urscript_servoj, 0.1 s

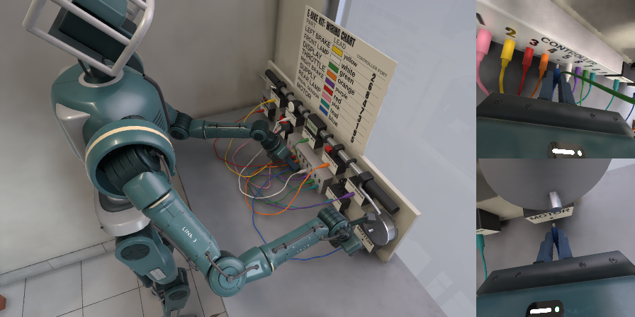R joints 28 41 -22 77 41 -60 9, 594 -399 61, 56 0 -83, 0 -100 0, 12. L joints 30 -4 -33 71 11 -58 41, 593 -29 41, 57 -32 -76, 0 -92 39, 12. Torso joints 507. Base. Camera 90 -741 908, 26 67 -70, 93 -36 0
servoj([0.4856, 0.7144, -0.3898, 1.3506, 0.7081, -1.0440, 0.1589]) # right
rq_move(228) # right
servoj([0.5321, -0.0687, -0.5771, 1.2321, 0.1877, -1.0060, 0.7103]) # left
rq_move(228) # left
set_torso([0.507])
set_base([0.000, 0.000, 0.0000])

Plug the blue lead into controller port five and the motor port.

servoj([0.5110, 0.6975, -0.3985, 1.3189, 0.7042, -1.0421, 0.1473]) # right
rq_move(254) # right
servoj([0.5494, -0.0755, -0.5732, 1.1914, 0.1961, -0.9837, 0.7010]) # left
rq_move(255) # left
